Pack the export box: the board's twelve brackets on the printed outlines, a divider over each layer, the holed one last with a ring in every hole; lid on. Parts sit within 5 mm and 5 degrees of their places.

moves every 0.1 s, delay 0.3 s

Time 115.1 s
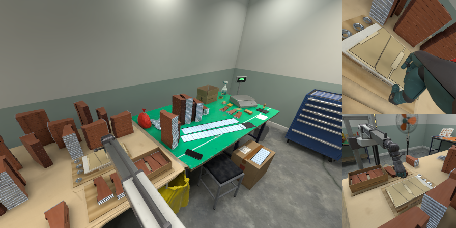C528 R379699446507599490444512582026t516518607i516580605m506536586r492531578l482532570e409644410

B526496500
B538493500
B546492500
R500500502 B551491500
B553491499
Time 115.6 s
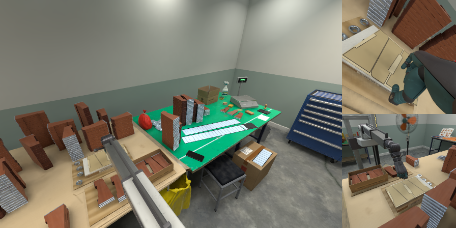C529 R375698446506599490444512582026t516518607i516580605m506536586r492531578l482532570e406644409

B550491499
B543492500
B533494500
B521496500
hold
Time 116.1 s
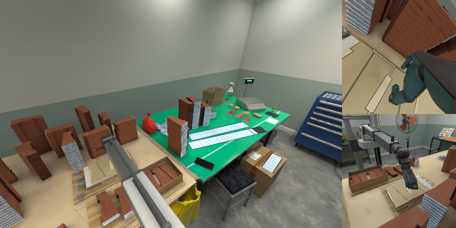C529 R377699449507599490445512583026t516518607i516580605m506536586r492531578l482532570e407644413

hold
R501500498 B500500500
R500510499
R499521498
R500524496
